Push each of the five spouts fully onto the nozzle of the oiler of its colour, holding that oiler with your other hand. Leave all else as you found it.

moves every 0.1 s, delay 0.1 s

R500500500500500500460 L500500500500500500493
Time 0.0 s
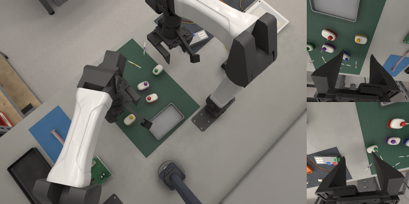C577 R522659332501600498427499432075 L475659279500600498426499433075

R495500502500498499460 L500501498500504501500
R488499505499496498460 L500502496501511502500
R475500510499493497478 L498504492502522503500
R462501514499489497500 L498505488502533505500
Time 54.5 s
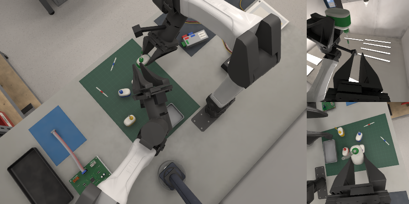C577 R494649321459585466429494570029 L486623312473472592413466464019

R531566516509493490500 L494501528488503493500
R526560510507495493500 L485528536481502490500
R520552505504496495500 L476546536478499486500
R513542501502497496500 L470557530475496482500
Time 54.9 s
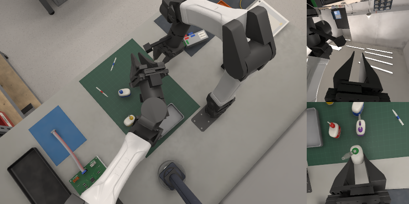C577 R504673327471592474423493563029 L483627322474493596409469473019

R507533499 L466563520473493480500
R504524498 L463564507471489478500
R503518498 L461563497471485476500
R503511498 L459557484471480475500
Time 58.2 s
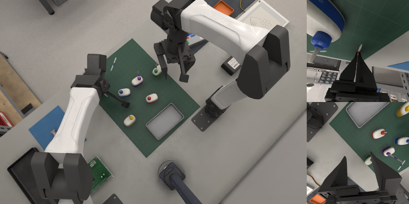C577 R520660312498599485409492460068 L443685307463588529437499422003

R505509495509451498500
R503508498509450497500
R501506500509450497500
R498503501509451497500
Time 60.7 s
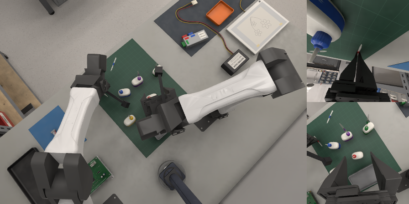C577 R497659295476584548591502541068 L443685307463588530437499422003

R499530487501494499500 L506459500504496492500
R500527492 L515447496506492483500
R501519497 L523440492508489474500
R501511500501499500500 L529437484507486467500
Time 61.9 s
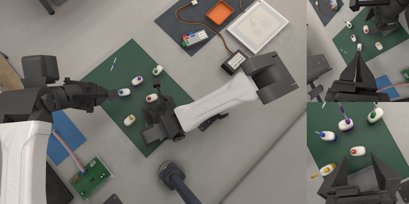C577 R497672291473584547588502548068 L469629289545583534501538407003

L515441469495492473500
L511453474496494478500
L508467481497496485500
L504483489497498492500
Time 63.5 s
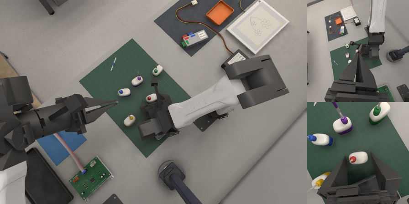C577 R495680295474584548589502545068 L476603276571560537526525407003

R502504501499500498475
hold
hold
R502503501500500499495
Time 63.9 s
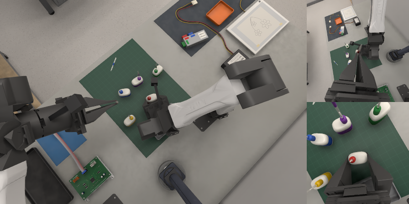C577 R495680295474584547589502545047 L476603276571560537526525407003

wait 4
R500495500 L504502501501500500500
R498485499500500500500 L507507503
R494470497501499502500 L511513506
R488457495502497504500 L515515507
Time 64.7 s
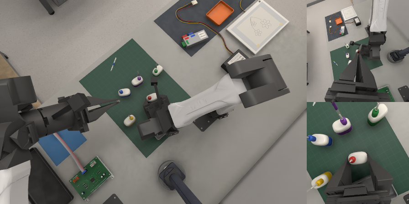C577 R495678295476584548589500545046 L478606278571560537526526407003

R481445491505493507500 L515513506
R477438487508490508500 L511509503
R476434484511489509500 L506504500
R475431482512489510500 L503501499
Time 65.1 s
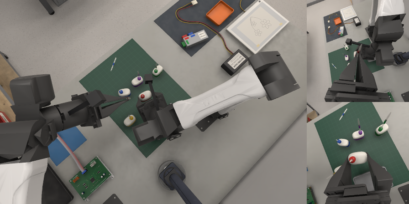C577 R488657291465578551584503554046 L483611280571560537526526407003

R479430482511489510500
R484433483510490510500
R491447488508493508500
R496462492506495506500
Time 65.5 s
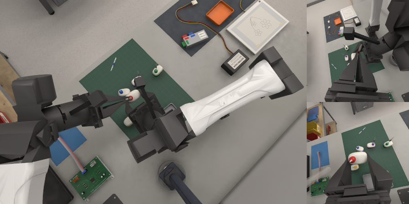C577 R481633285449565556576504565046 L483611280571560537526526407003

R499476496503497504500
R499486498
hold
hold
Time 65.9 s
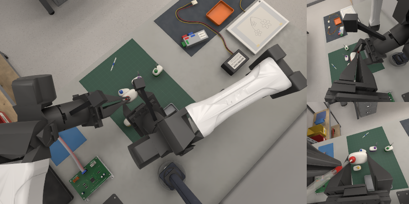C577 R480627284446562557574504567046 L483611280571560537526526407003

R500493501501500503500 L500505501499500500500
R499493502501501503500 L500509504498500500500
L500508504498500500500
hold
R499495500501500502500
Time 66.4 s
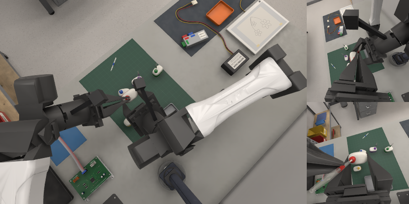C577 R480626284445561558575504567046 L483612281571560536526525407003

hold
hold
hold
R500497500 L500505504497499500500
R500497500500500501500 L500506504496498499500
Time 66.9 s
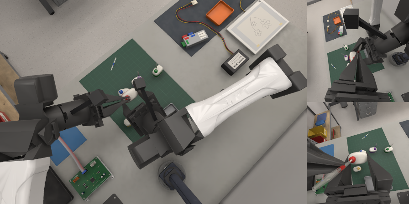C577 R480626284445560558574504567046 L483612281571560536526524407003

L499505504
hold
hold
L500499500499499500500
R500498500 L500495498500498499500
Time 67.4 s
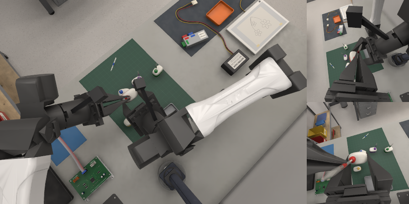C577 R480626284445561558574504567046 L483613281571561535528522407003

L499495498
L500495497
hold
L500496498
L500496498501500500500
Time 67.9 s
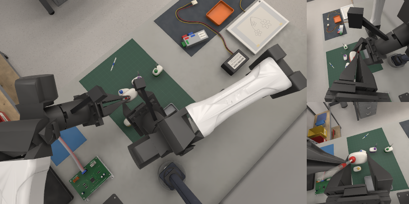C577 R480626284445560558574504567046 L483612281571560536529521407003

hold
L500497499
L500503502499500500500
L500508505497500500500
L499509505
hold
L499505503
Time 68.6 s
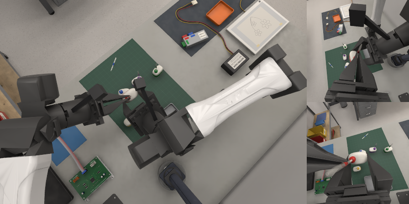C577 R480626284446561558574503567046 L482613282571561535530519406003

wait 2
R499490502501500504500 L494516503499498505500
R498483504503501507500 L489527504499497509500
R498476504504501510500 L484539505496495513500
R498468504505502513500 L479550505490493515500
R498460506506503517500 L473561505485491518500
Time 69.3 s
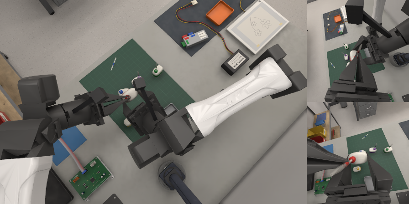C577 R480626284446560559575503567046 L482615282569561538529524407003

R498453507507503520500 L468570506482489520500
R498451507 L467572505481489521500
hold
R498453507
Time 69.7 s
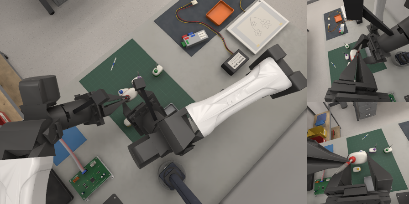C577 R481625285446559560575502566046 L481617283568562539529526408003

R498454507 L470567504481489519500
R498462505504502517500 L476556505484491515500
R497471504503501513500 L483542505487493511500
R498480502501501510500 L488530504491495507500
R499489501500501506500 L494517503494498503500
R500498500498500502500 L500504500498500499500
R500506498498500498500 L504493498501502496500
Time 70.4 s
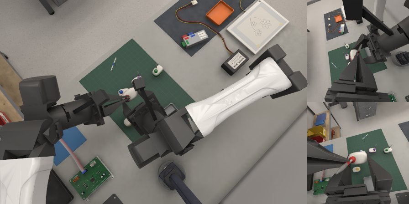C577 R480626284446560559574502567046 L482616283569561538528526408003

R501507498498500498500 L505491498502502496500
hold
R501503499499500499500 L501496500501501498500
R501500500500500500500 L500500501500500499500
L501501501499500499500
hold
R500500500
hold
R501502500 L500500501499500499516
R501511503498502499500
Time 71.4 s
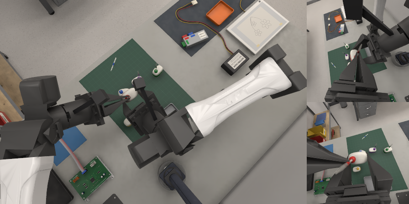C577 R480626284446560558574503567046 L482616282570561538528525407003

R503525506496503497500
R506542511493506494500 L497498500500500500500
R511556515491508492500 L491496499
R517563516489510491500 L485493498499501500500
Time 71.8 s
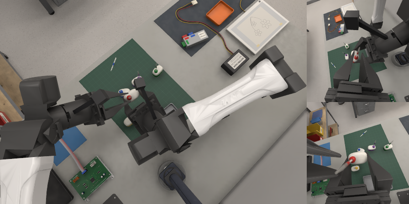C577 R481634286450565557577503564046 L482616282570561538528525407019

R522564516488511491500 L480494500498500500500
R524562516488511491500 L479507510496500500500
R525559515490511492500 L479523520494499501515
R522552511492509493500 L481541528492499501500
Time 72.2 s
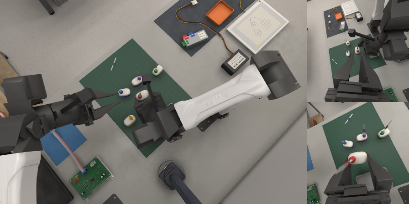C577 R488658292465578551585503553046 L475615283569563536528523407019

R517544508494506495500 L482551530491499501500
R510536505 L482557530491500501500
R506530503 L482560529491500501500
R504523502 L482563525491500502500
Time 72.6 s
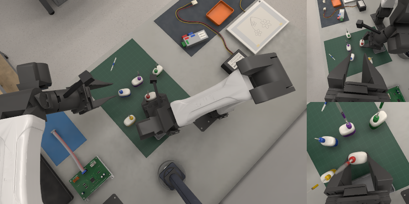C577 R494675295474584547589502546046 L468633293568567529529512405034

R503516502 L482564520492500502500
L485563513492500501500
R502505501500501499500 L489560507493500500500
L494546502495500500500
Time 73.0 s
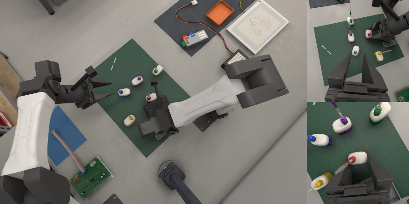C577 R495680296474584547589502546046 L462657301568571521529501404034

L497533499
R502505500 L498520498
hold
hold
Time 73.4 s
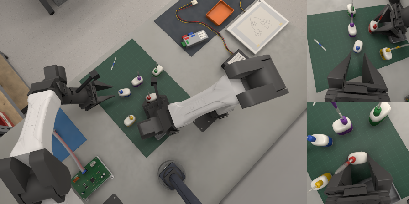C577 R495681296474584548589502545046 L461668302568571519529498404034

hold
R502505500499501499518
hold
hold
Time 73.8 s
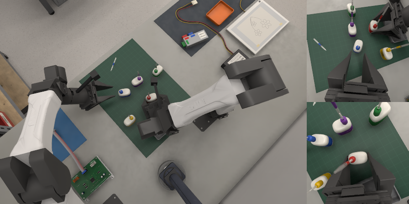C577 R495681296474584547589502545063 L461668302568571519529498404034

hold
R502500499
R501491495500500500500
R500479492500500501500
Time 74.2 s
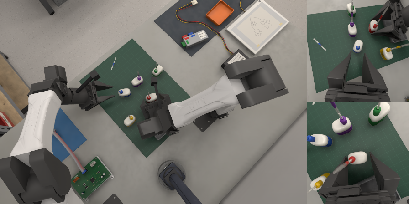C577 R495680296475584548589501545064 L461668302568571519529498404034

R498467487
R498456489499501503500
R499448495497503503500
R498443507495508504460
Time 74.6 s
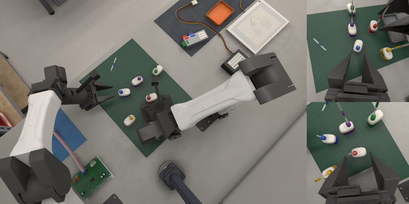C577 R496668292475584548590502545064 L461668302568571519529498404034

R497441518491513506500
R499442531488518509500
R504443539487521511500
R510444542487522512500
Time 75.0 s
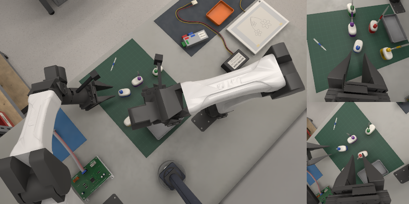C577 R494646301475587542595514527024 L461668302568571519529498404034

R515446541488521513500
R521448538490519514500
R526449536492518514500
R521460532493516511500
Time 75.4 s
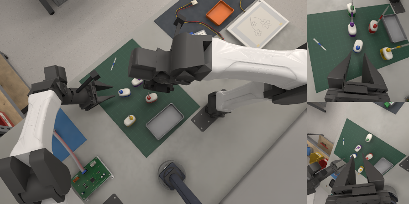C577 R500626317471588537594533496024 L461668302568571519529498404034

R507478528493514505500
R488499527494510498500
R468519527494507493500
R460536526495505491500
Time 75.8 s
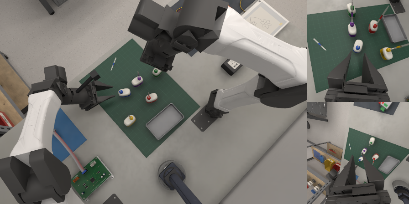C577 R500620328473590535590536477024 L461668302568571519529498404034

R458545526495505490500
R463551526494505490500 L501510499
R466554526494505490500 L506514500
R471557524494505490500 L509519501
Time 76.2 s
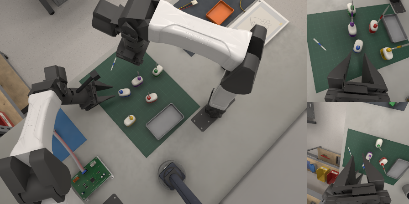C577 R484638338487595529593522470024 L461669302568571519529498404034

R475559522494504490500 L514523502497500501500
R481552518495504491500 L515522501
R487540514496503494500 L512518501
R493525508497502497500 L507513500498500500465
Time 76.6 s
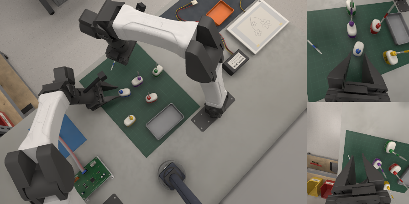C577 R475658345501597523594507465024 L466675303568572518529497404034

R497512504
L501508499
hold
R498503502
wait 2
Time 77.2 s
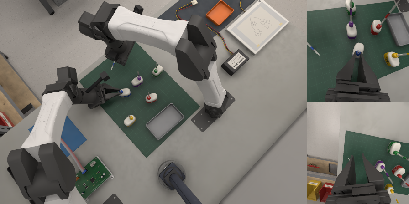C577 R474662347503598522593505465024 L467675303568571518529497404013

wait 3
L500496501500500501500
L499485503501500501500
L496474504501499501500
L491465504503497500500
L478460504504493500500
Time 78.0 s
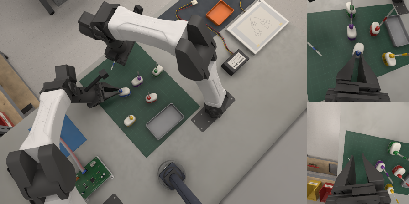C577 R474662347503598522593505465024 L466671304568572518529496404013

R497503501 L463458505505489499500
R490504496500498499500 L451462503504485499500
R481506491500496499500 L445467500503483498500
R469509484500493498500 L443469496503483498500
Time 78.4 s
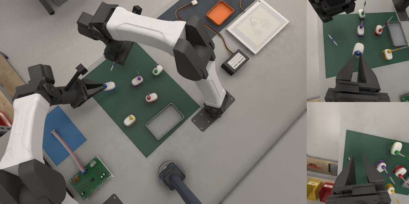C577 R472663346503598522594505466024 L451659305564571531544499410013

R459514478500491498500 L445469493504483498500
R458522477501491499500 L446469489504483499500
R466528480501493500500 L451471486504485499500
R480528486 L462476487503488499500
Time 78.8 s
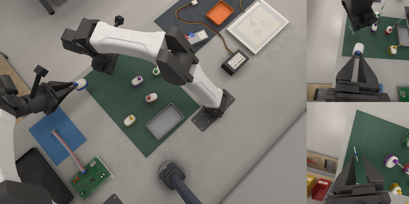C577 R458669338501597522597505477024 L429650302555568547563503423013

R491523492500498499500 L474482490502491498500
R498514496 L487489494
R501510498 L496493496
hold
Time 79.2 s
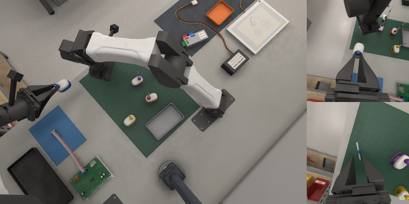C577 R454674335499597522598505479024 L419645299551567554571503429013

hold
R503512502500502498500
R504518504500504498500
R503523504500504498500
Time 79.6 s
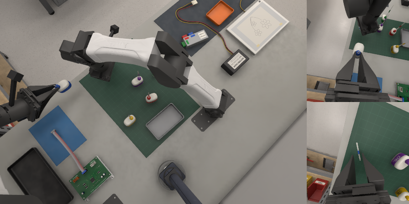C577 R454676336500597522597505478024 L419645299551567554571503429013

R504524505500504499500
R504521505
R504515504
R503510503
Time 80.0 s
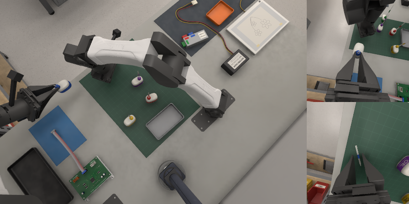C577 R455682336500597522597505475024 L419645299551567554571503429013

R503508502499501498500
hold
R503507501500501498476
hold
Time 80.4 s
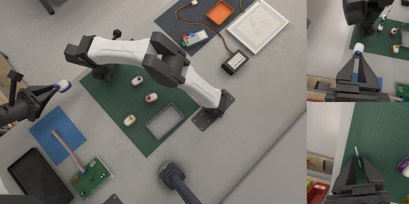C577 R455683337501598522597505475024 L419645299551567554571503429013

hold
hold
hold
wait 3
R501495502500501500500
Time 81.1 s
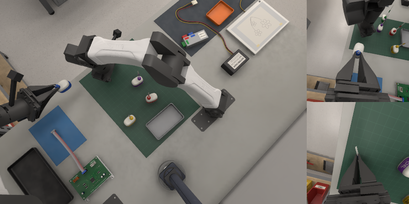C577 R455683337501597522597505474004 L419645299551567554571503429013

R499483503500501501500
R497473501499503504500
R493468497497506509500
R485470492492511519500
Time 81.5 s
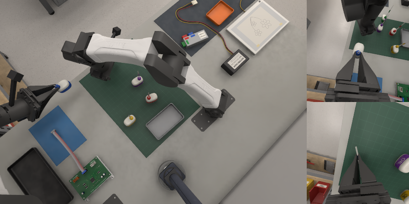C577 R455678337500598521596506472004 L419645299551567554571503429013

R477470488487517528500 L502494500
R471469484482520534500 L507494501501501500500
R468468479478520536500 L511495502501502500500
R468463475474517536500 L518494504502504500500
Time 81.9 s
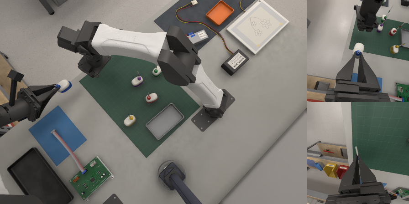C577 R445668331467594505580531449004 L420645299551567553570503429013

R470455472472514536500 L522494505502506500500
R475445471470509535500 L521494504502505500500
R482437469469505533500 L515494503502504500500
R490432466469499530500 L509494502
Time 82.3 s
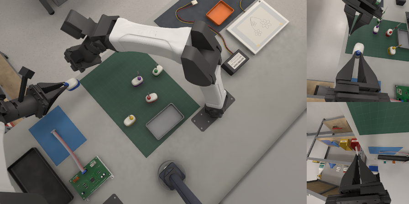C577 R433652320428566482553536423004 L427645301555567550566503425013

R498432463471494527500
R503441462477491522500 L503494501
R504454464482490516500
R496476473488493510500
